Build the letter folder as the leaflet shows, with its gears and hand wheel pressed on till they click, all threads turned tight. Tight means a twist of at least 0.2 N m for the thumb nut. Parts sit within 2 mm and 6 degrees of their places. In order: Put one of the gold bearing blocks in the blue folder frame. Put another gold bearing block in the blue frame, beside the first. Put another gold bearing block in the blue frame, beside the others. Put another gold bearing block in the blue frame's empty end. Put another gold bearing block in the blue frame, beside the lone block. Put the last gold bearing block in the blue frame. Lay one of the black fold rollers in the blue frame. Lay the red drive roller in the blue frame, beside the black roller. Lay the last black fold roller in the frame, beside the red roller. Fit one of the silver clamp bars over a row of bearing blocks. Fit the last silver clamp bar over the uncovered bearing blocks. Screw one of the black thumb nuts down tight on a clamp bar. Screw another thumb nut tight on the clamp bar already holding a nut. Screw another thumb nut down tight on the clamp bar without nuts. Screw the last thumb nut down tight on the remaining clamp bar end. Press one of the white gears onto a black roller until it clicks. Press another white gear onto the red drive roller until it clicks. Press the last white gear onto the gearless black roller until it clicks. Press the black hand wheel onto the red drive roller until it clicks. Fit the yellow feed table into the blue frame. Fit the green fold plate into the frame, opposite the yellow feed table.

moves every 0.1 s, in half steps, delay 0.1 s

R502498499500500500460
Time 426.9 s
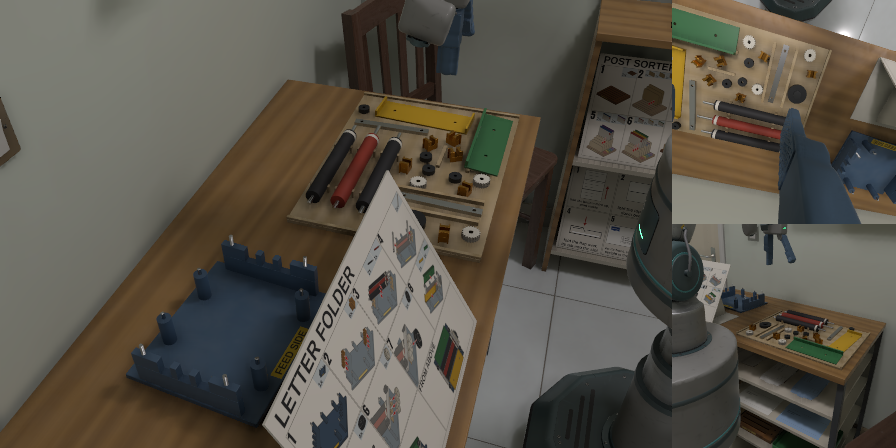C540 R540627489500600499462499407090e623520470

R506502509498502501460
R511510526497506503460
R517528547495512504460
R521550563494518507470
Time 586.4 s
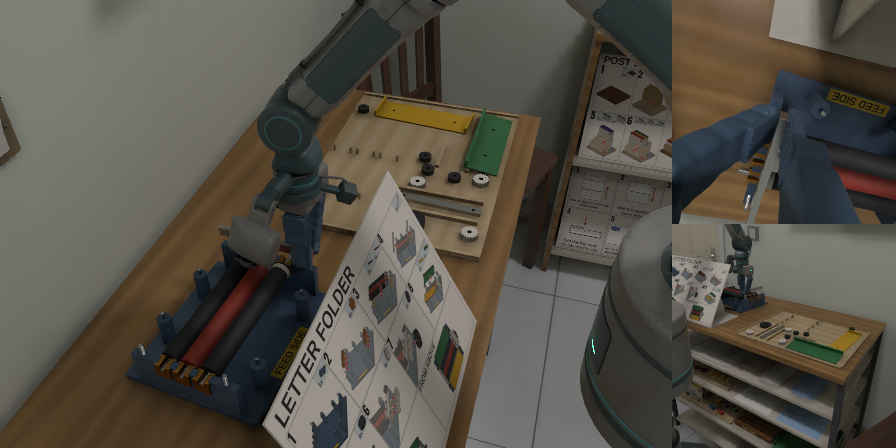C540 R480678436499600497459497409008e548548420

R470492421452500520500
R463504409443500525500
R463506409439502526500
R466506414437502527500
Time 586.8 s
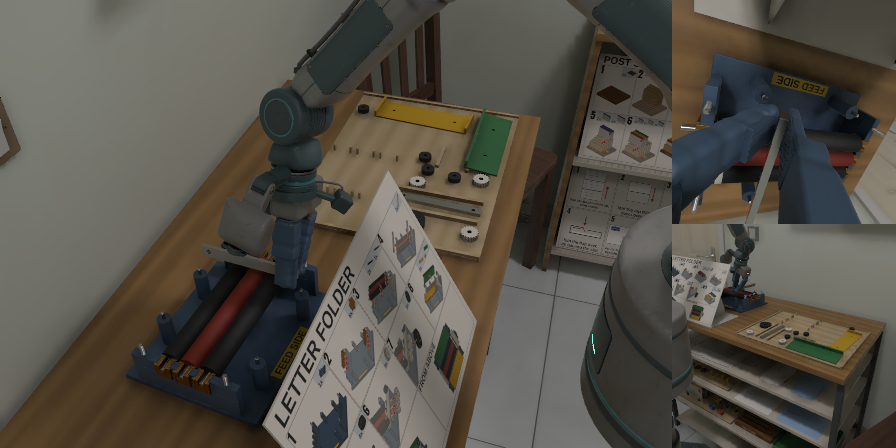C540 R473676421486593466462463415008e548549422

R467506422440502527500
R474508441452502524500
R482510460464502518500
R490512478479500511500
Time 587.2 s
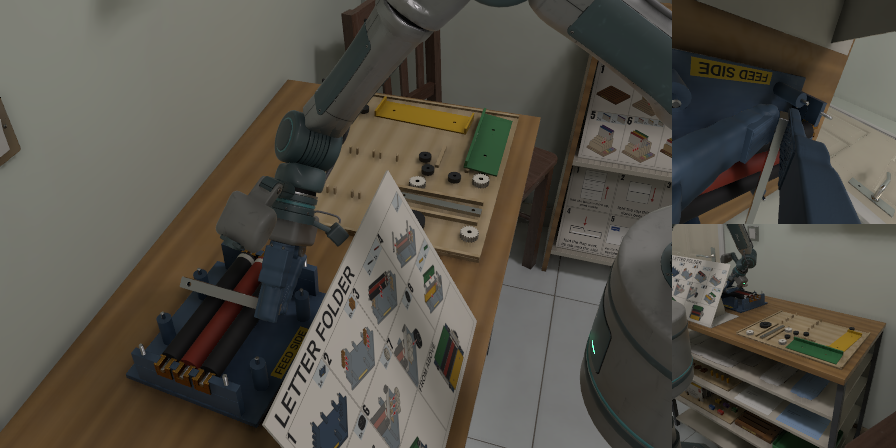C540 R467678406471569434471428437008e542559429

R498514489
R502510499
hold
R503498501
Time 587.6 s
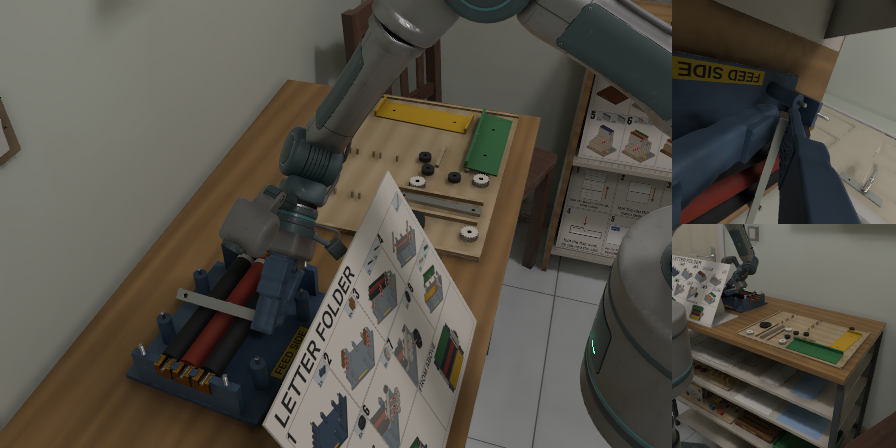C540 R466681405470566431473425440008e540563430

hold
hold
hold
R502498499500500500521
hold
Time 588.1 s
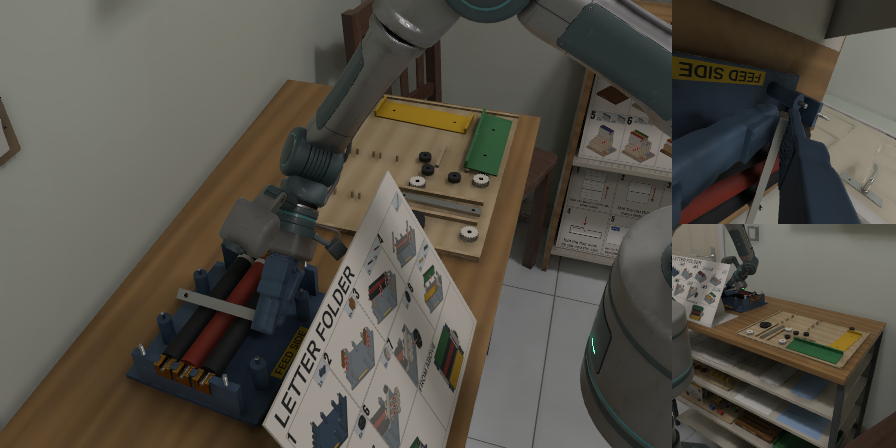C540 R466681405470566431473425440008e540562430

hold
hold
hold
hold
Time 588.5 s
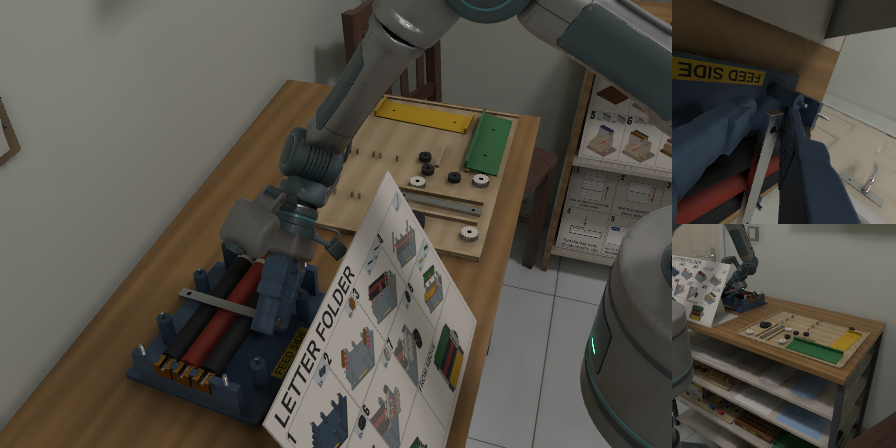C540 R466681405470566431472425440029e540563430

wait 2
R505498504512498497500
R507498507525496490500
R506500506536498486500
R505504504543498482500
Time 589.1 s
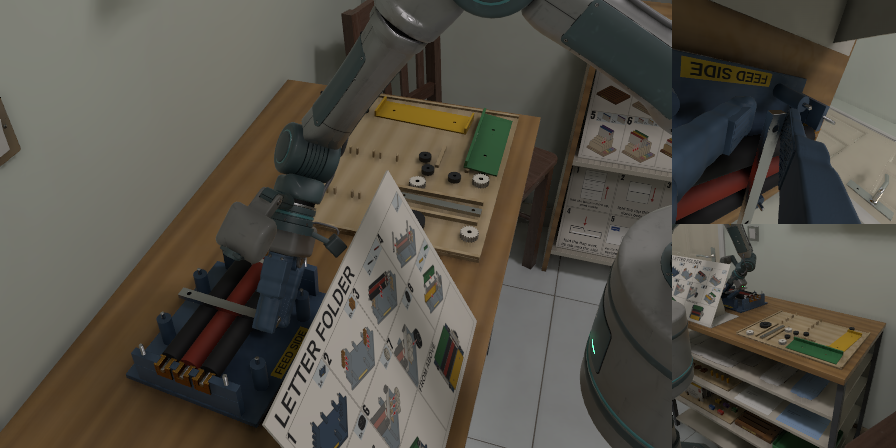C540 R467681406474574438470433432029e541560428

R504504502551500480500
R502504503555500479500
R501504506556500477500
R502504508554500478500
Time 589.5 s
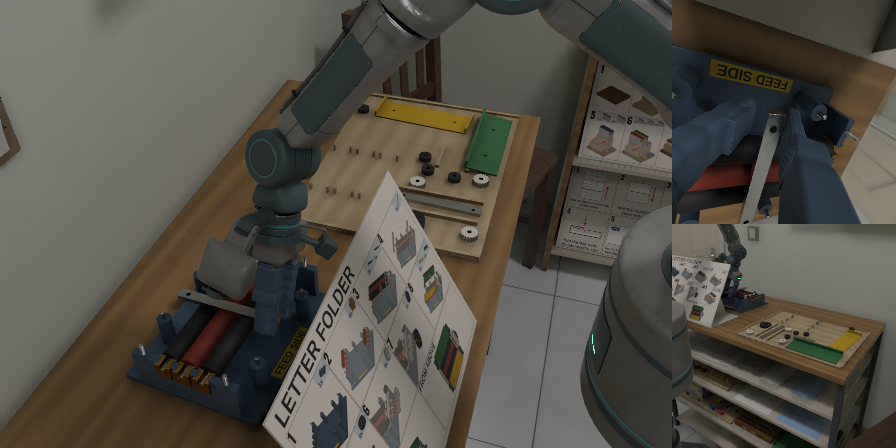C540 R467683406488595472462470413029e542554414

R502502508549500482500
R503502507541500484500
R505500506526500490500
hold
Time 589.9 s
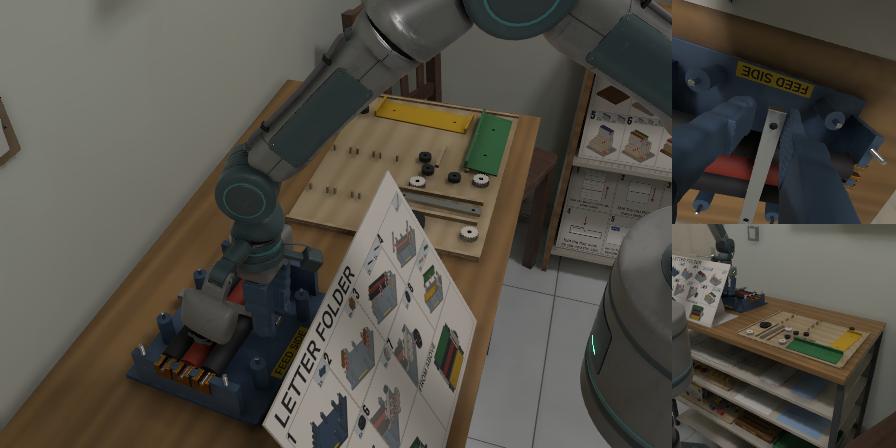C540 R467684407499600498460498408029e540556406

hold
hold
hold
R506498498500498500500
R507500497
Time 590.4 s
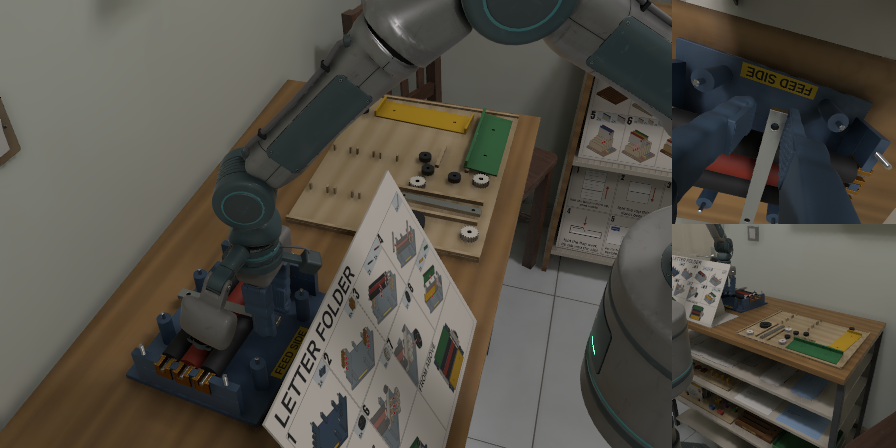C540 R468684408500600500460500408029e539556404

R507498497
hold
hold
R503498501
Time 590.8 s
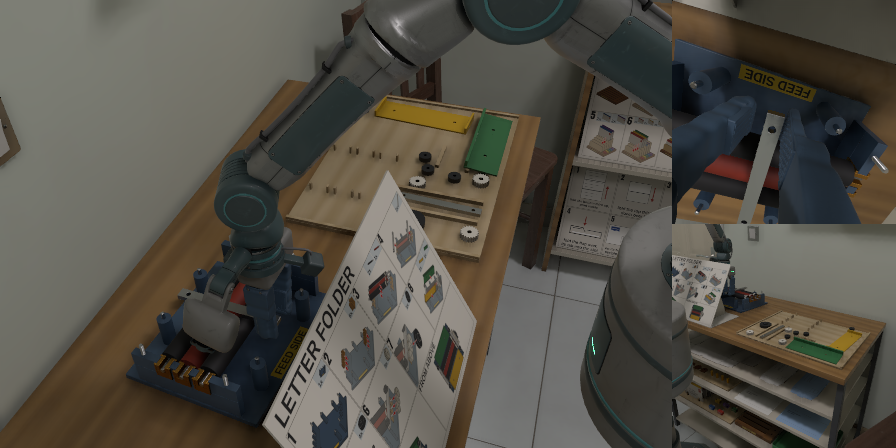C540 R468684407500600500461500408029e540556404

hold
R503498501500500500471
hold
hold
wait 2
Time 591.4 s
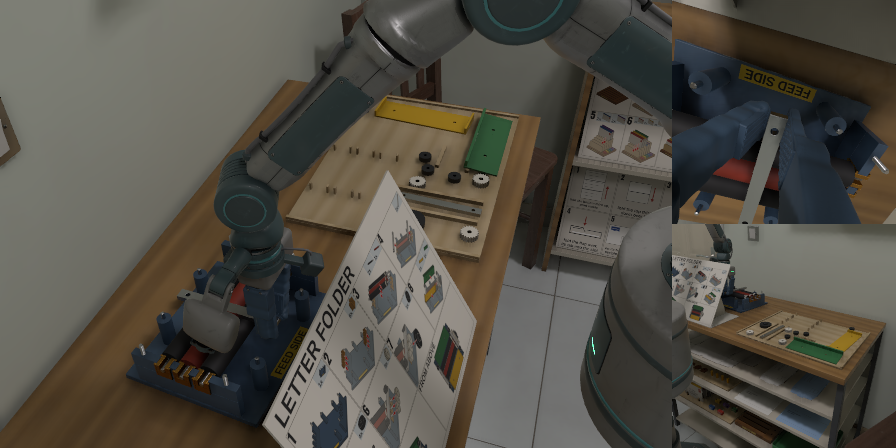C540 R468684407500600500461500408016e540556404

hold
R503484503
R505462507
R511452526
R525460555
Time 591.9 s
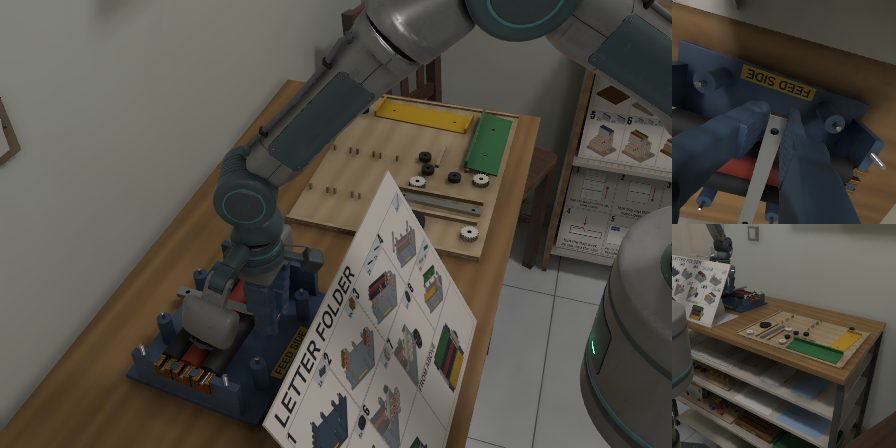C540 R469682407500600500461500408016e541554404

R535478579500502500500
R537488591500504500500
R538494590500504500500
R539496590
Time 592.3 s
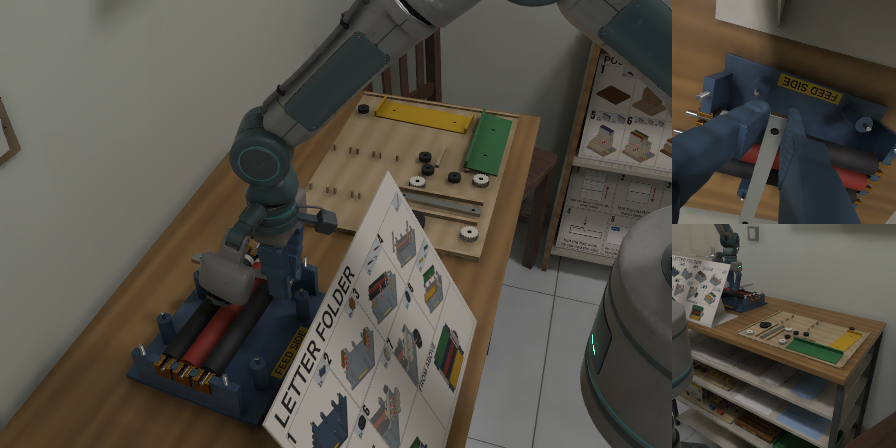C540 R474677421500600500460500408016e545549411

R533502575500502500500
R524514550
R513516525
R506508508
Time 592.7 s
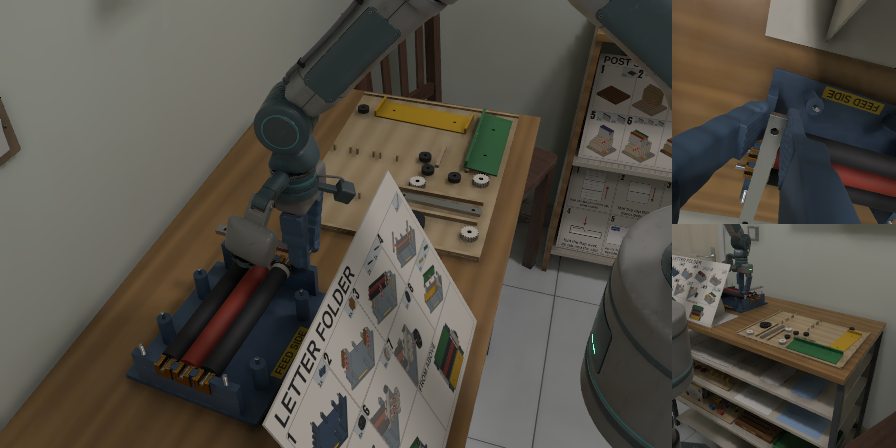C540 R480679437500600499459499409016e547549420

hold
R502496499
hold
hold
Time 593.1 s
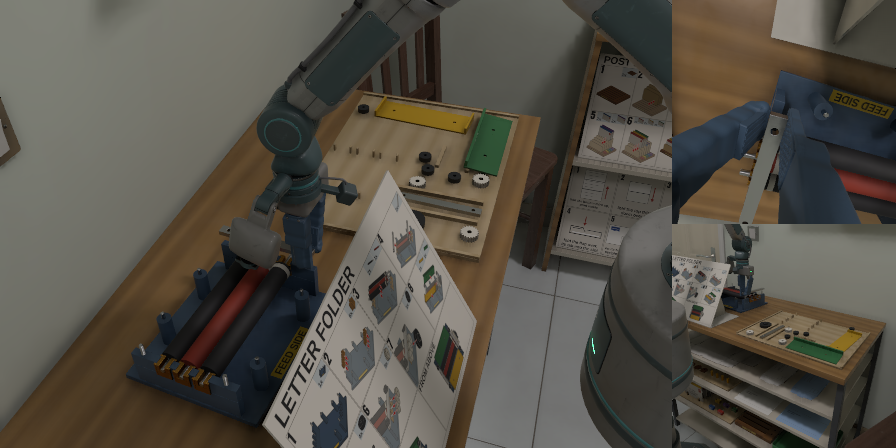C540 R481680437500600499459500409016e547549420

R503498501501500502500
R503502501
R503506501
R503508501501500502500
R503510501
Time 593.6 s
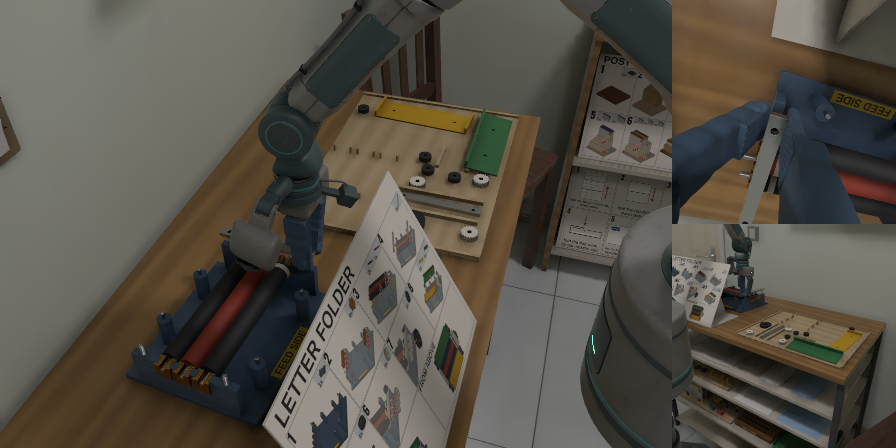C540 R481681437500600500459500409016e547549420

R504508500
hold
R502500499
hold
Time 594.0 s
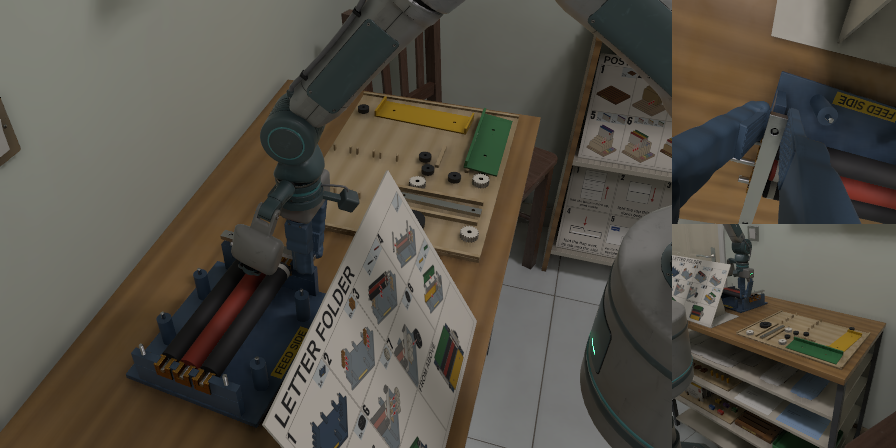C540 R481683437500600500459500409016e546550421

hold
hold
R503508501
R503520501
R503518501
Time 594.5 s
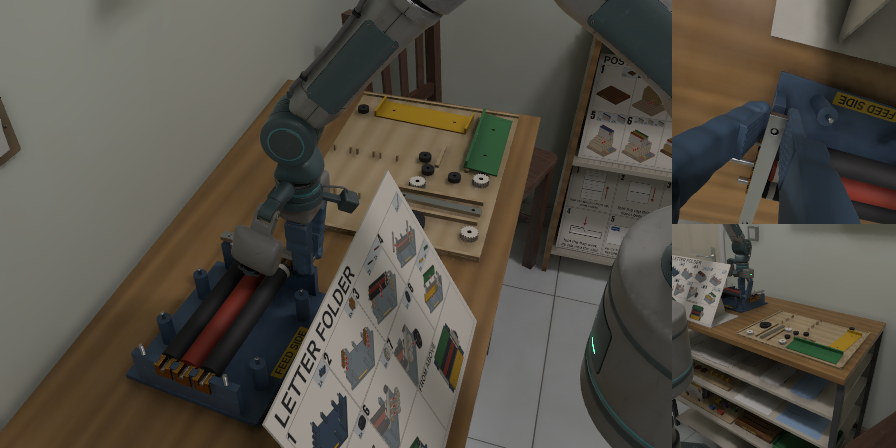C540 R481684437500600500459500409016e545552421

hold
hold
R502498499500500500510
R502498499
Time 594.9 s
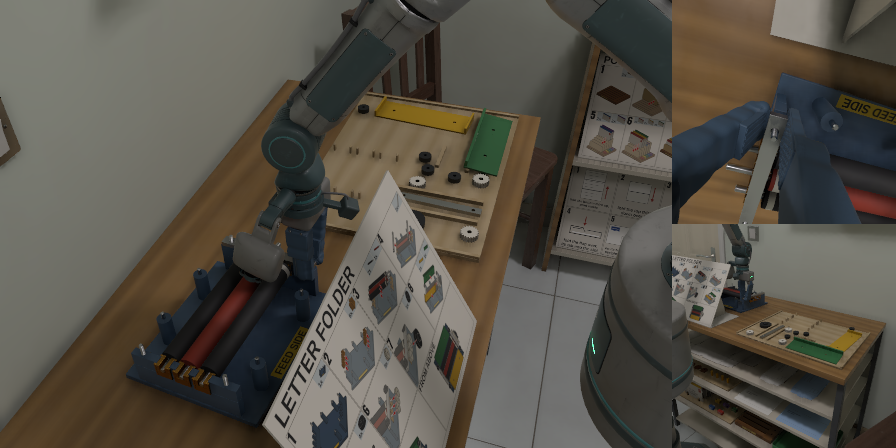C540 R481686437500600500459500409016e545552421

hold
hold
R502496499
R502488499
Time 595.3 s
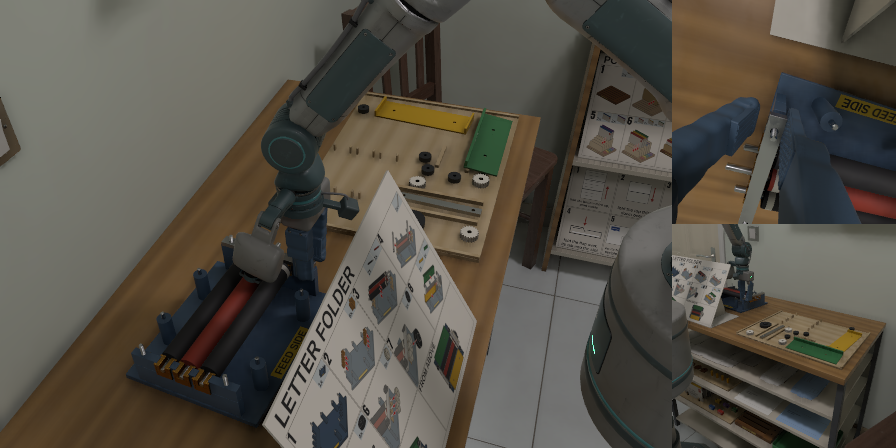C540 R481686437500600500459500409026e545552421

R501476497
R501464497
R501454497
R502456499
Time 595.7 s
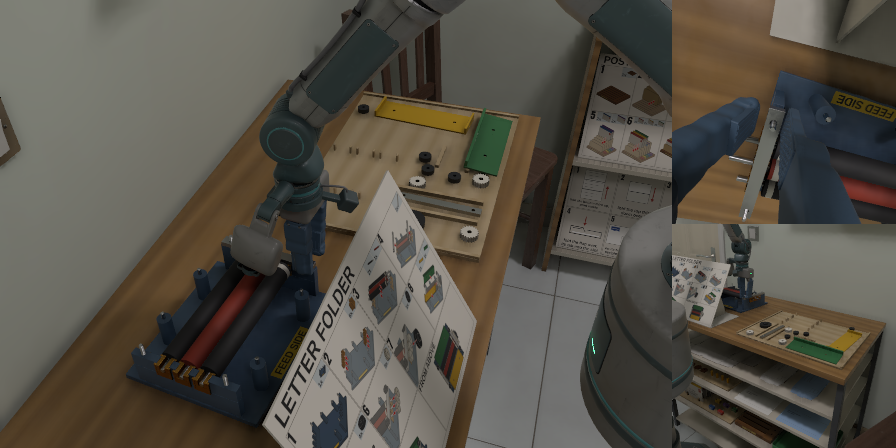C540 R481681437500600500459500409026e546550420

R502462499
R503478501
hold
hold
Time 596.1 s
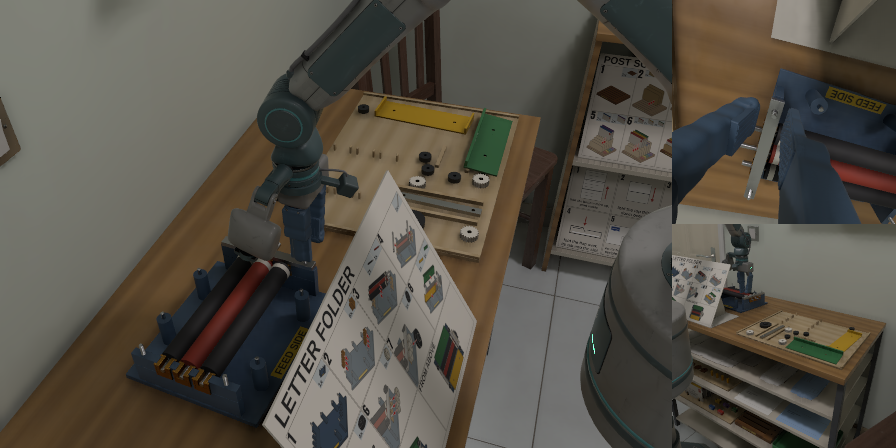C540 R481675437500600500459500409026e549546419

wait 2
R507480510498510505495
R514464527494524511500
R527470552486550518500
R537494571477570520500
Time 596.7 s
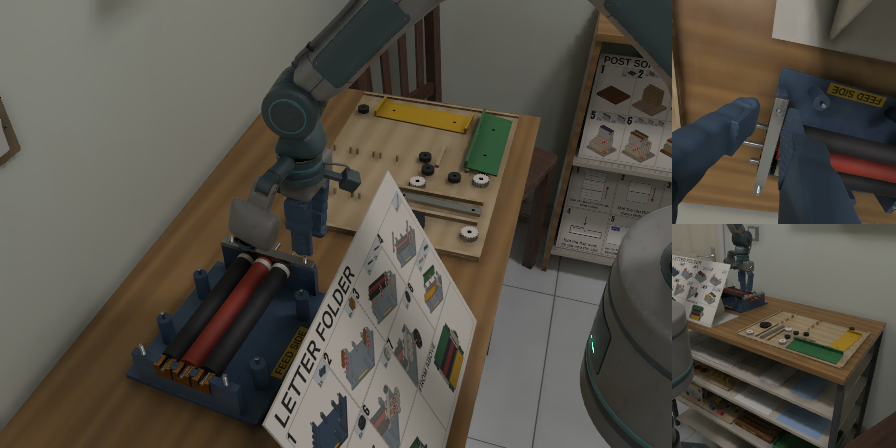C540 R482671440494600498449495414021e555542423

R537512581474586523500
R537514581475592524500
R540512574479594522500
R542512569482596518500
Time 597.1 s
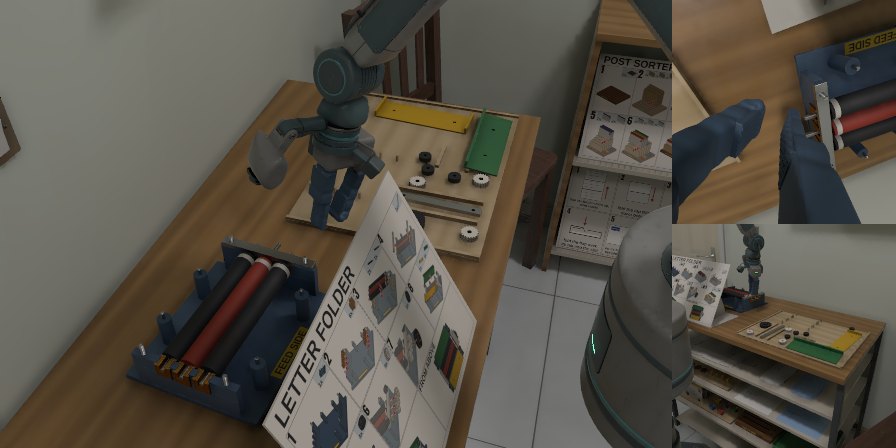C540 R488673454477597489415475453021e560540432

R546512567487598515500
R550512563489598513500
R559512561493598509500
R565514559495598505500
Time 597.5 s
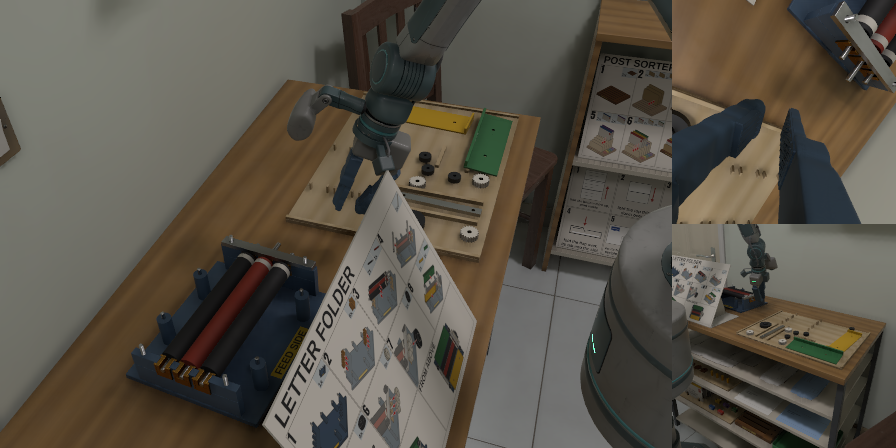C540 R498676470461592502412462527021e568537439

R570514556498600501500
R577514551501600497500
R580514547501596496500
R585516543500592493500
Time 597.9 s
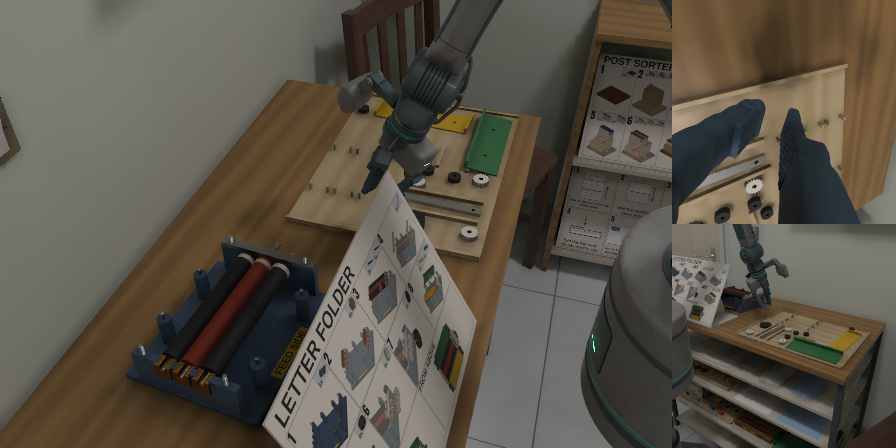C540 R510679481467592522444463574021e570536439

R594516540498594490500
R599516540497596489500
R598522538497590488500
R590530536495578488500
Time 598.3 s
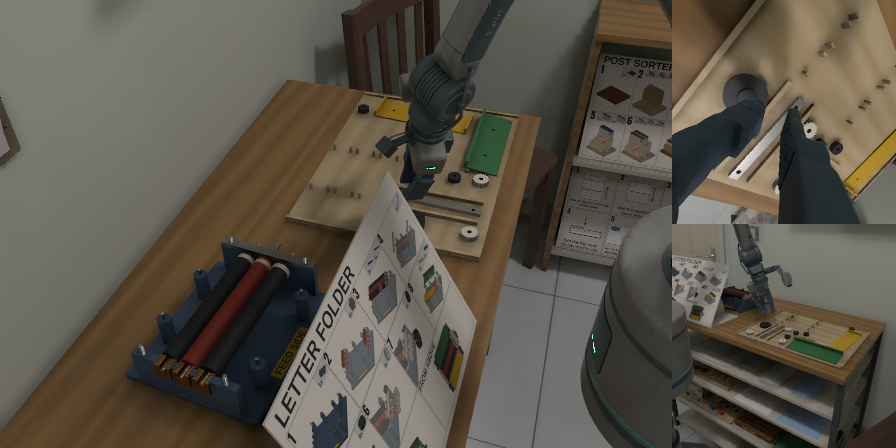C540 R531683491495594534508467594021e570538443

R564536526496554491500
R539538516495530491500
R515526504
R504510500
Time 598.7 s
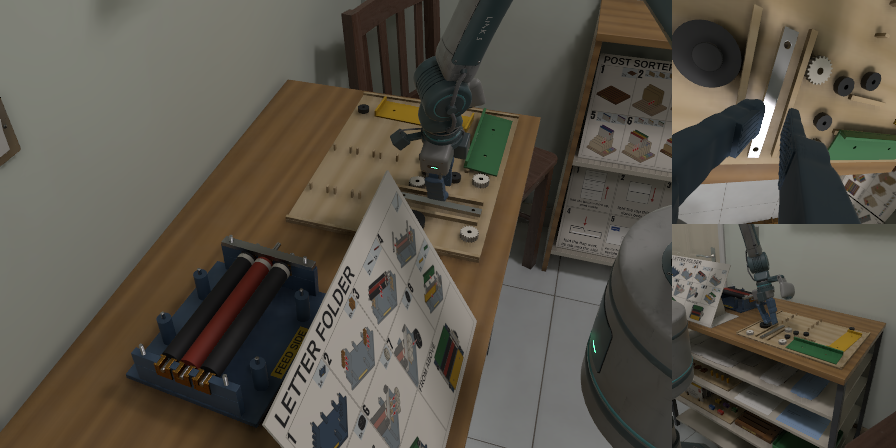C540 R543689496511595529536469588021e568543449

hold
hold
hold
hold
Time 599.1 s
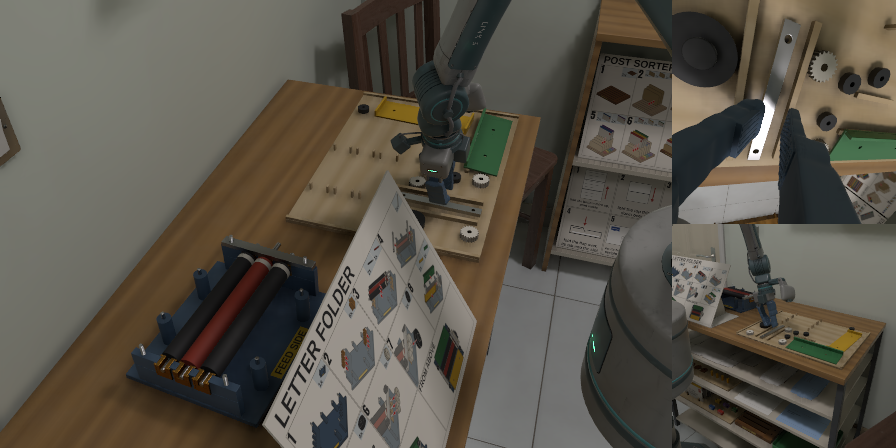C540 R543691496512595529536469588021e567544450

hold
R498498496
hold
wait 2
R500486500502492499515
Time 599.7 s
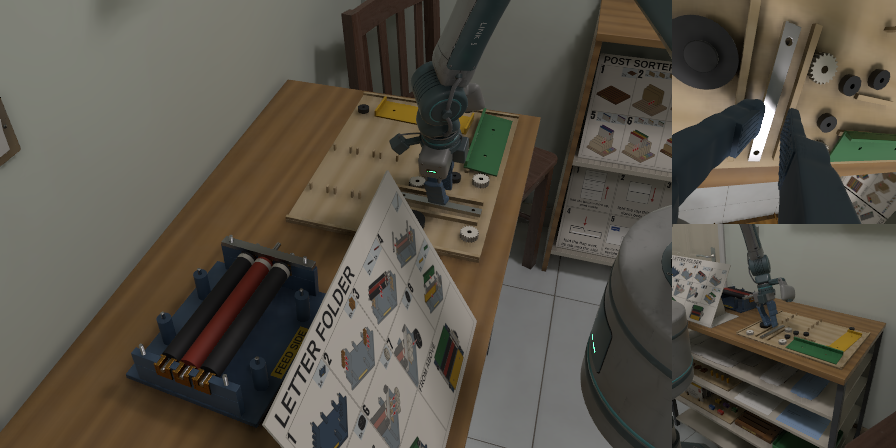C540 R543691496512595529536469588021e567544450

R496478502502478499500
R495478503502452495500
R496488502500430489500
R495492504500416485500
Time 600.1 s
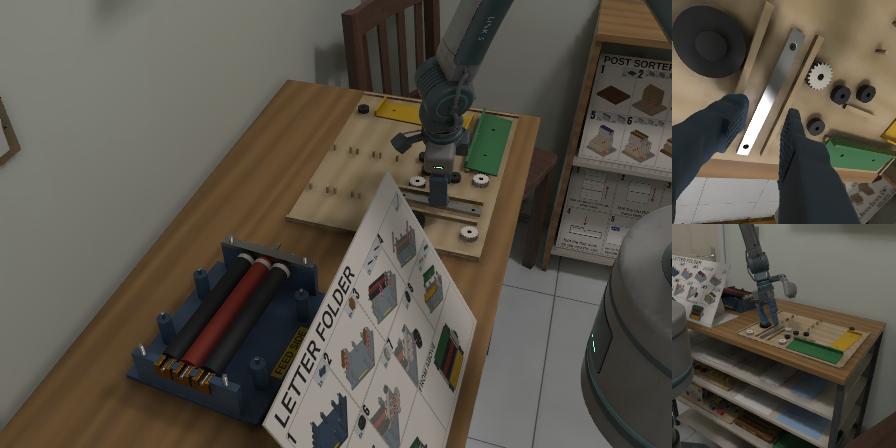C540 R542688497507594532507467594036e569542448

R492494503499410484500
R494494502500408482500
R494496501501408482500
R493496502501408484500
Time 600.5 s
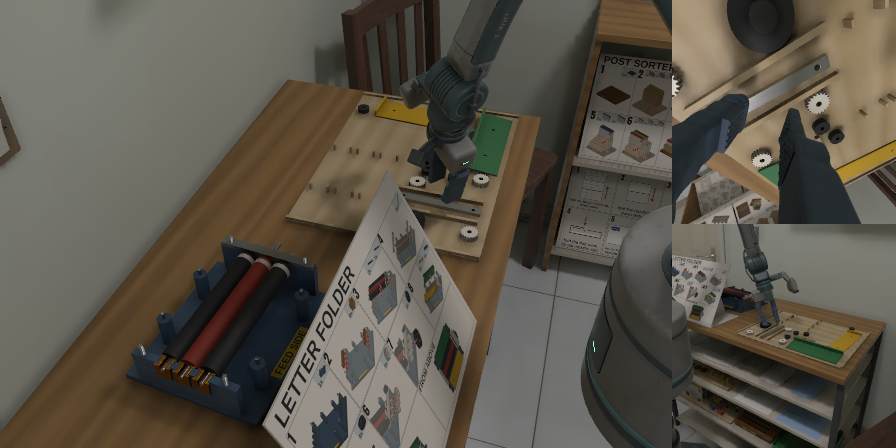C540 R540687498498594534453469583036e571541448

R495498502501408485500
R494498501502408484500
R494498500505408485500
R494498502505408485500
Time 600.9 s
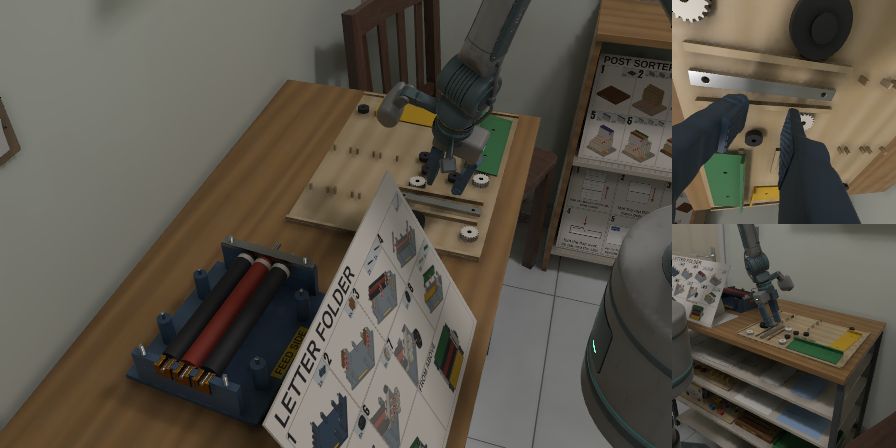C540 R539687499487594531406478528036e575540451

R496498500505408485500
R496498501507408484500
R496498498507408484500
R496500497508410485500
